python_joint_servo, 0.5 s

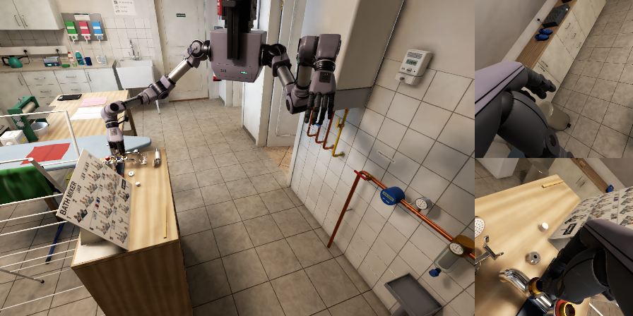R joints 19 43 63 74 -72 -69, 490 -541 121, 2 -2 -100, 71 70 0, 0, tips 14 39 125, 20 47 124, 5 55 125, -12 43 56, -28 40 51. L joints 57 26 95 27 -115 3, 593 425 530, 0 0 -100, -100 0 0, 96, tips 15 12 123, 26 -105 124, 5 -106 125, -16 -106 122, -40 -102 103. Torso joints 765. Base. Camera 1357 371 831, -80 -21 -57, -27 96 3
right.servo_j([0.338, 0.751, 1.099, 1.288, -1.256, -1.208])
right.gripper.move(0.000)
right.move_thumb(0.014, 0.039, 0.125)
right.move_index(0.020, 0.047, 0.124)
right.move_middle(0.005, 0.055, 0.125)
right.move_ring(-0.012, 0.043, 0.056)
right.move_little(-0.028, 0.040, 0.051)
left.servo_j([0.994, 0.461, 1.661, 0.478, -1.999, 0.044])
left.gripper.move(0.096)
left.move_thumb(0.015, 0.012, 0.123)
left.move_index(0.026, -0.105, 0.124)
left.move_middle(0.005, -0.106, 0.125)
left.move_ring(-0.016, -0.106, 0.122)
left.move_little(-0.040, -0.102, 0.103)
torso.move(0.765)
base.move(0.000, 0.000, 0.000)

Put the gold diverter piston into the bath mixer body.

right.servo_j([0.322, 0.751, 1.117, 1.290, -1.250, -1.197])
right.move_thumb(0.016, 0.049, 0.122)
right.move_index(0.020, 0.044, 0.123)
right.move_middle(0.005, 0.049, 0.123)
right.move_little(-0.028, 0.040, 0.052)
